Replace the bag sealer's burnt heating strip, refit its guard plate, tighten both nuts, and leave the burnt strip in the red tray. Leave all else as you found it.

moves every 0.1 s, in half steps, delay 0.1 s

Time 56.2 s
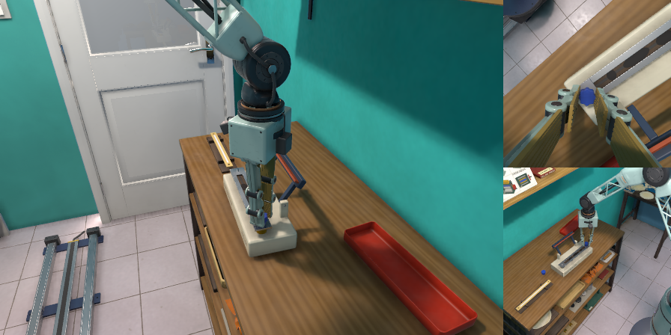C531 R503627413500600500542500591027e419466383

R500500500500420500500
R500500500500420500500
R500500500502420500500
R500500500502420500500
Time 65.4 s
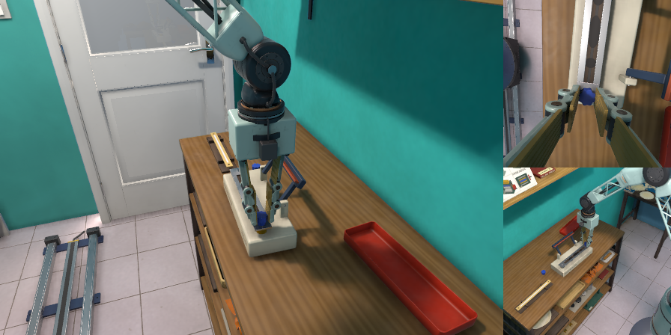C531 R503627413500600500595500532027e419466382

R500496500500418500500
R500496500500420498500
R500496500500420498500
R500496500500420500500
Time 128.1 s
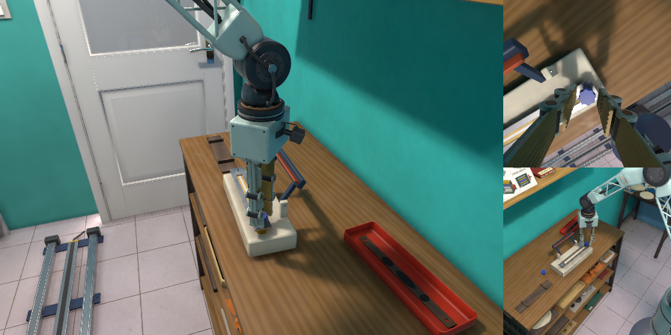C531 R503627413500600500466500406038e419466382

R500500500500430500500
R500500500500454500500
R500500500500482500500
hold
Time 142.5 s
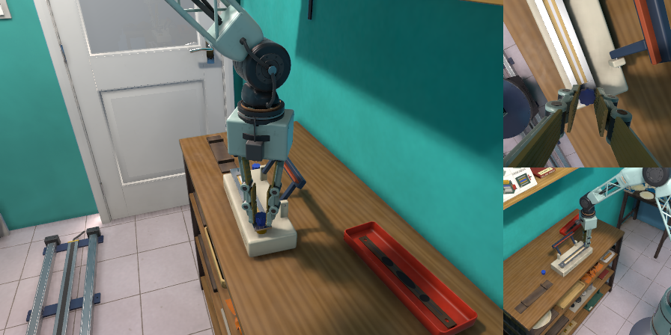C531 R503628413500600500595500468027e420466383

R500500500500580500500
R500500500500576500500
R500500500500566500500
R500500500500540500500
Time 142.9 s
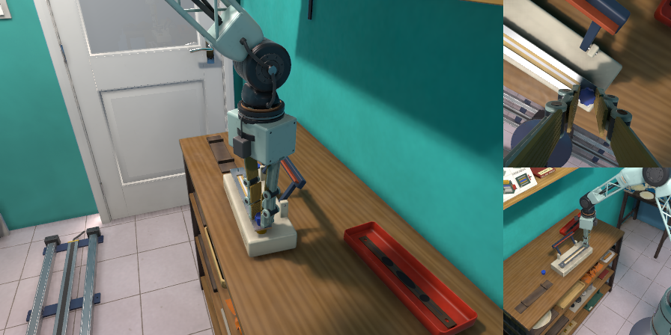C531 R503628413500600500562500421027e420466383

R500500500500516500500
hold
hold
R500500500500500500511
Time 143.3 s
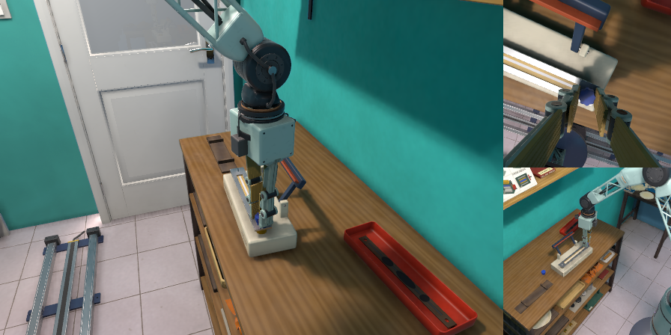C531 R503628413500600500552500414027e420466383

hold
hold
hold
R500500500500496500500
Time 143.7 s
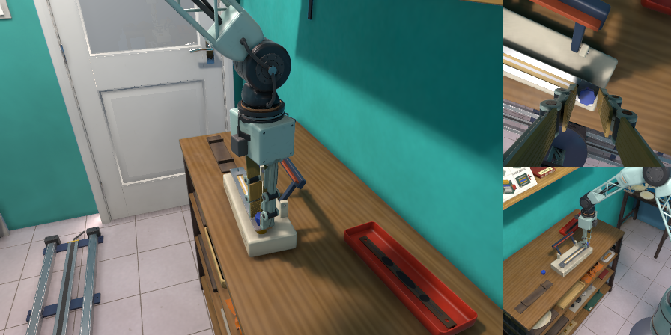C531 R503628413500600500552500414038e420466383

R500500500500472500500
R500500500500448500500
R500500500500430500500
R500500500500424500500
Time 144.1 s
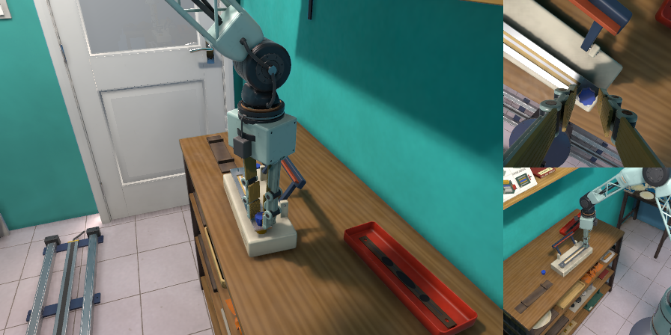C531 R503628413500600500572500431038e420466383

R500500500500422500500
R500500500500420500500
R500500500500422500500
R500500500500426500500
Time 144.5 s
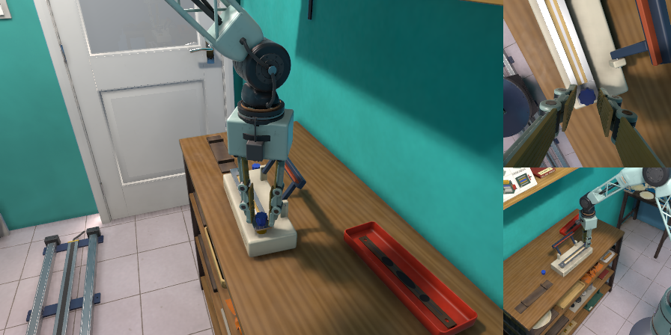C531 R503628413500600500599500484038e420466383

R500500500500436500500
R500500500500464500500
R500500500500488500500
hold
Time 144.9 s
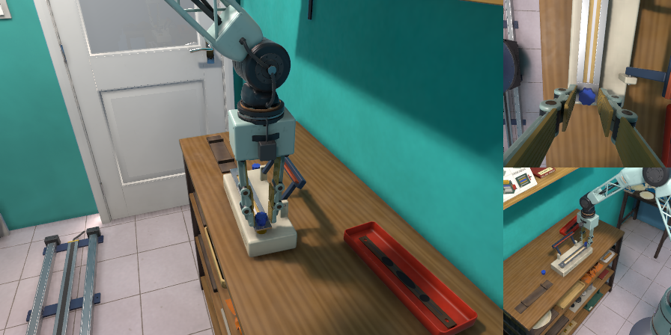C531 R503628413500600500598500522038e420466383

R500500500500502500462
hold
hold
hold
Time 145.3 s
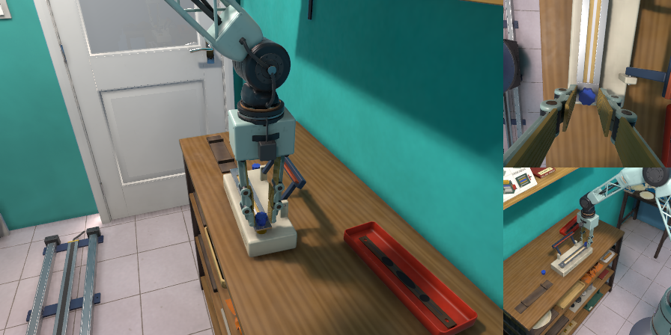C531 R503628413500600500598500521032e420466383

hold
hold
hold
hold
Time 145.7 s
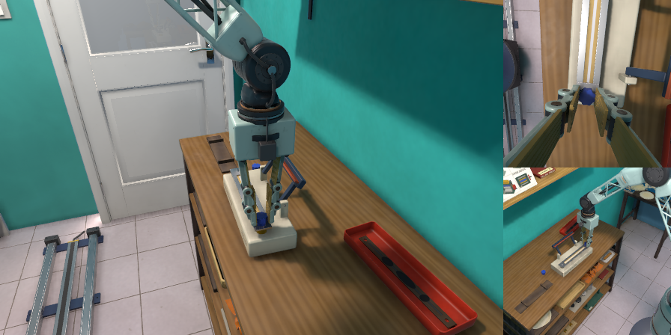C531 R503628413500600500598500521027e420466383

R500500500500504500500
R500500500500522500500
R500500500500546500500
R500500500500566500500
R500500500500578500500
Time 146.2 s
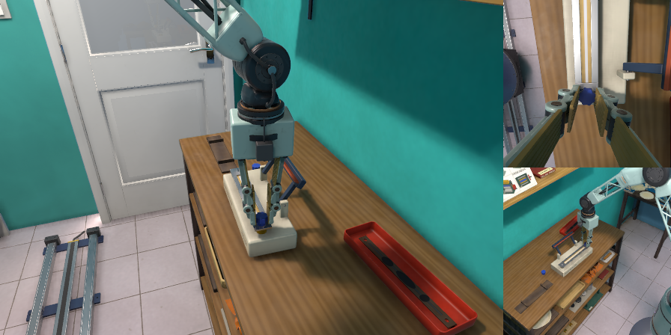C531 R503628413500600500600500505027e420466383

R500500500502574500500
R500500500502560500500
R500500500500538500500
hold
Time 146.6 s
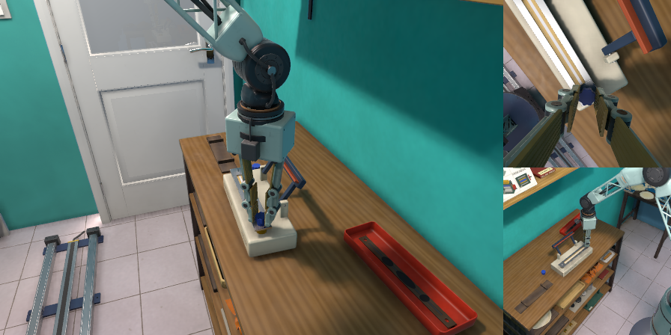C531 R503628413500600500589500455027e420466382

hold
hold
R500500500500502500515
hold
hold
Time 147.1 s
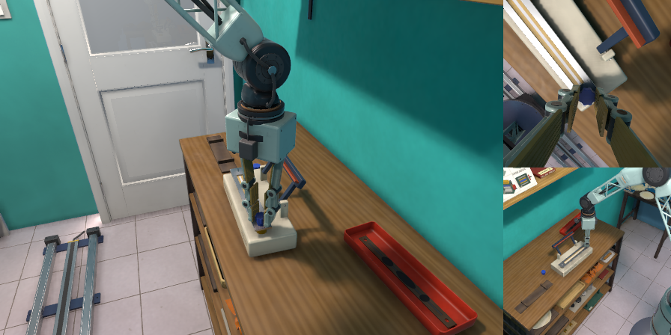C531 R503628413500600500587500450027e420466383

hold
hold
hold
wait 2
R500490500500490500500
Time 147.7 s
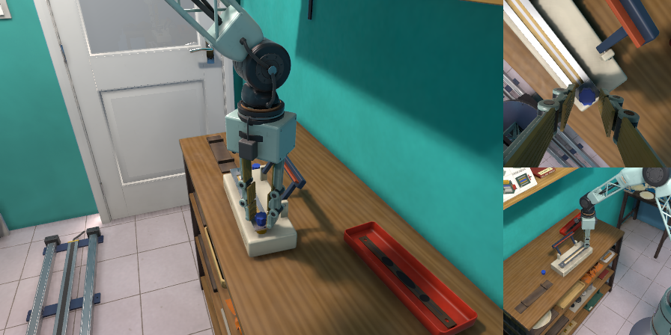C531 R503628413500600500586500450042e420466383

R500480500500476500500
R499468504500462500500
R496464515500448500500
R488472544500438500500
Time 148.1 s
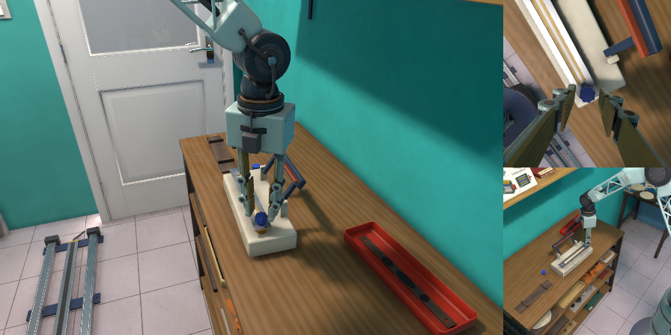C531 R503623414500600500595500469042e417465382

R481488571500434500500
R475500590500430500500
R473500598500426500500
R473500600500424502500
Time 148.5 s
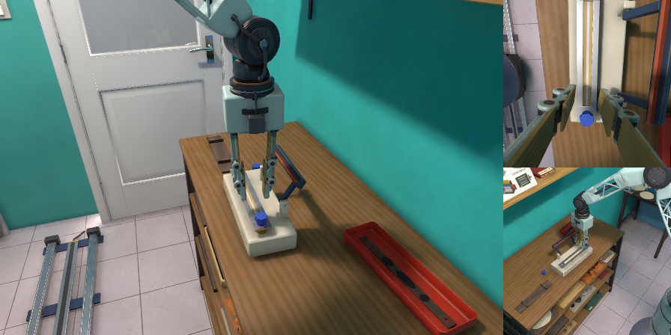C531 R499620430501600499598500521042e414464388

R475502600502424502500
R475500600502424502500
R473500600502424502500
R473502602504424501500
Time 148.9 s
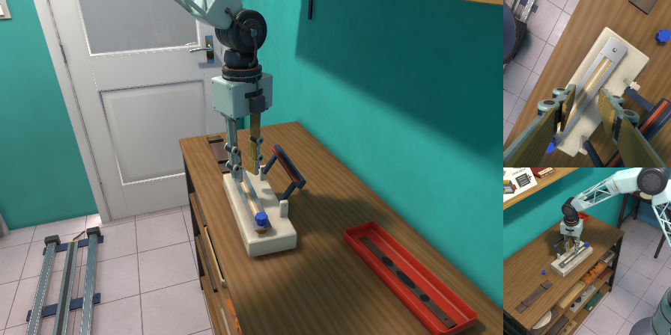C531 R493620452500600499570501571042e412467400

R475500600504424499500
R479500600504422499500
R491502600502422502500
R514502595502422502500
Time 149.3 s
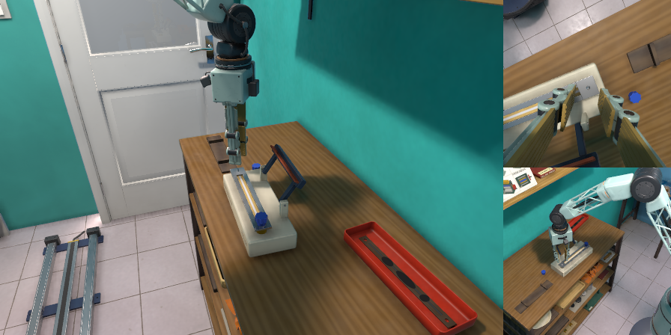C531 R488620474500600499518501598042e410470411

R534502590504422501500
R549504582504422501500
R554510574504424499500
R543528555504426499500
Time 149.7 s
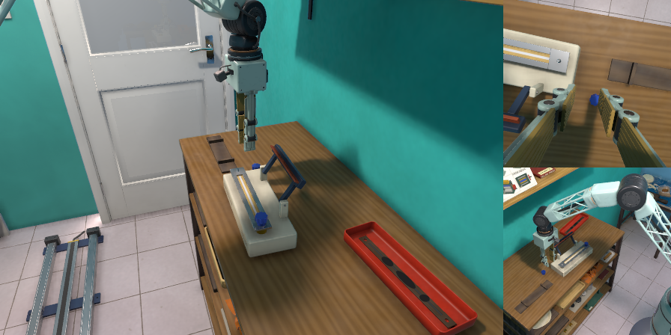C531 R495621493499600498460501592042e416480423

R529542537504426499500
R516552518504434497500
R507552507504444497500
R502544500504456497500
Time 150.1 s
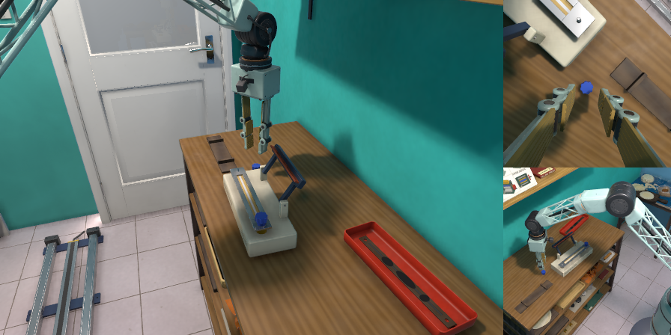C531 R501630500499600499419500559042e423490431

R502536498502466498500
R500524498502478498500
R500516500502486500500
R500506500
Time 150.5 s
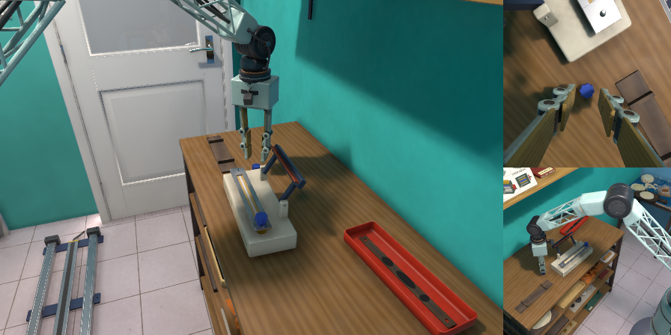C531 R501637500500600500408500539042e425492432

R500502500500498500500
hold
hold
hold
R500512500
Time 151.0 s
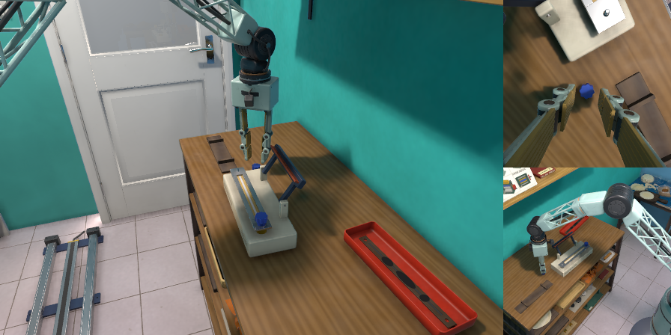C531 R501637500500600500407500537042e425493432

R500524500
R502534500
R502532500
R500526500
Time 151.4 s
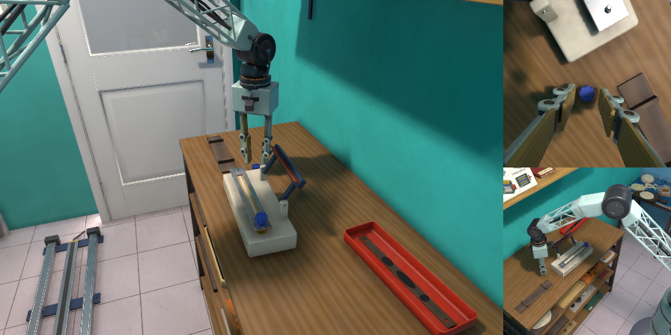C531 R501642500500600500407500537042e426495433

R500518500
R500510500
hold
hold
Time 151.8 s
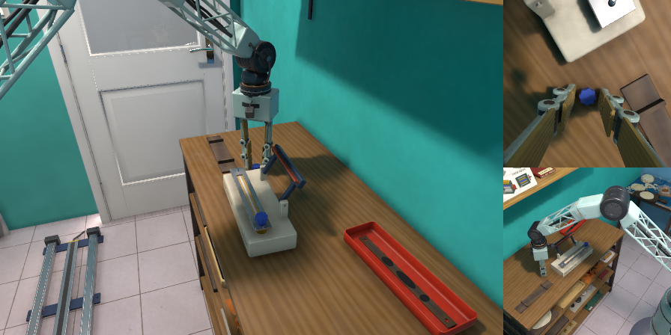C531 R501646500500600500407500537042e427496434

R500500500500500500460
R500500500500500500460
R500500500500500500460
R500500500500500500460
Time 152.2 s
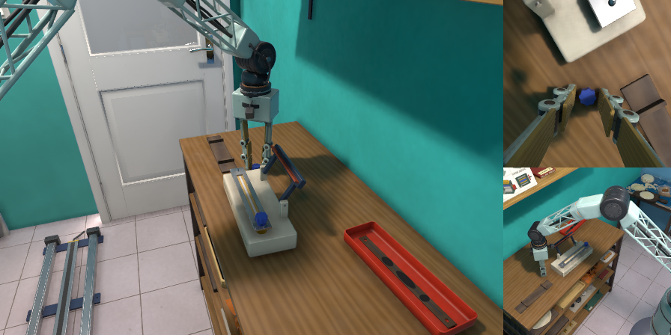C531 R501646500500600500407500537036e427496434

R500500500
hold
hold
hold
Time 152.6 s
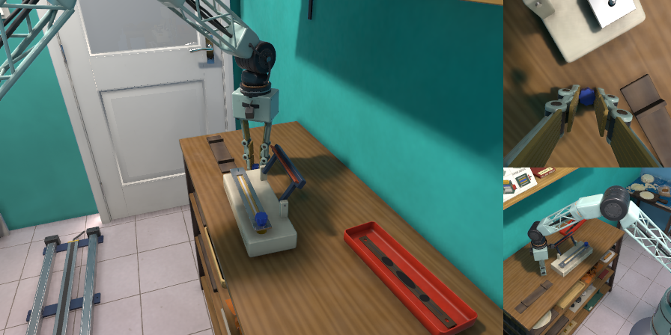C531 R501646500500600500407500537027e427496434

hold
hold
R500490500500490500500
R500480500500478500500
R500466500500464500500
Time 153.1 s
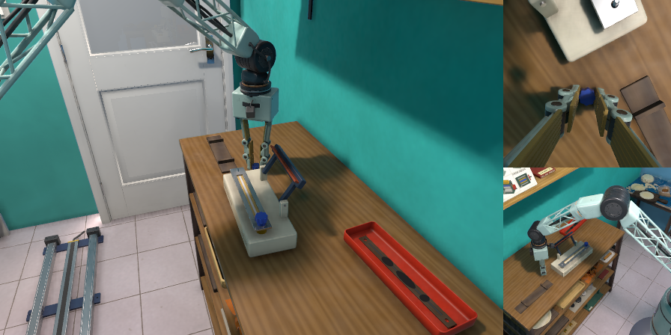C531 R501645500500600500405500532027e427496434

R500456500500454500500
R500442500500442500500
R500432500500432500500
R497434496498426500500
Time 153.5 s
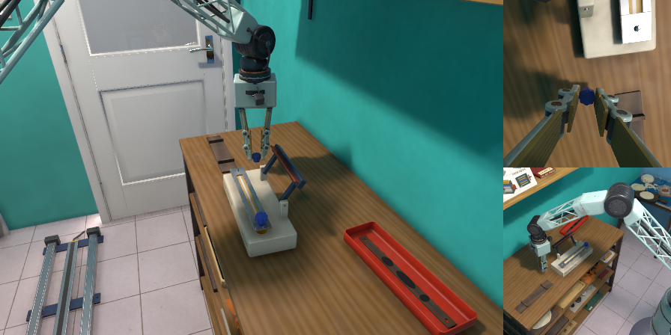C531 R501634500501600500400501493027e424492432

R495440491498424500500
R489456481500424502500
R484472470500424502500
R476486457500424502500
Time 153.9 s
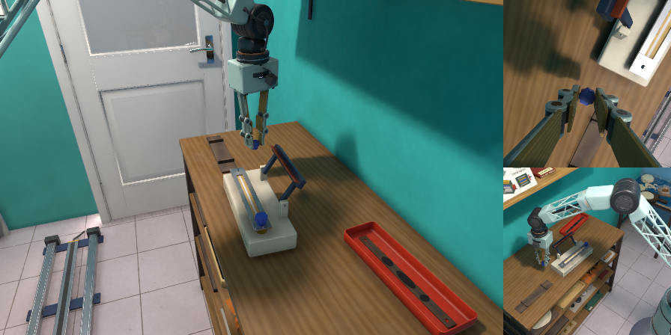C531 R499623497500600500420501440027e420486427

R473494451498424500500
R473498447498424500500
R471500447498422500500
R471500447498424500500
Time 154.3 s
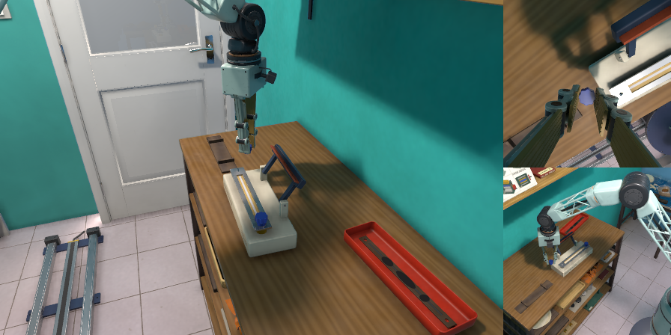C531 R493622486501600501467501406027e416478420

R471500449498428502500
R474502453496434503500
R479500460498442502500
R482500468498452500500
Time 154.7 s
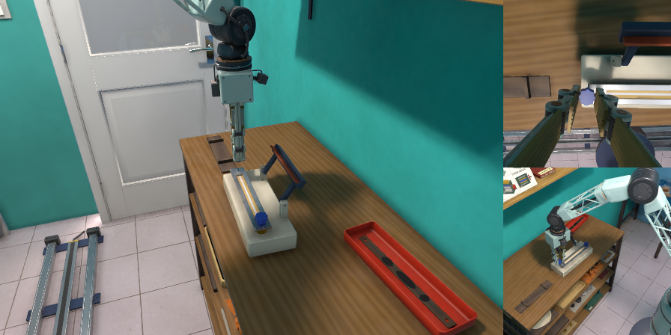C531 R488622475501600501519501402027e411472414

R486500474498462500500
R492500483498476500500
R496500488498486502500
R497502494498492502500
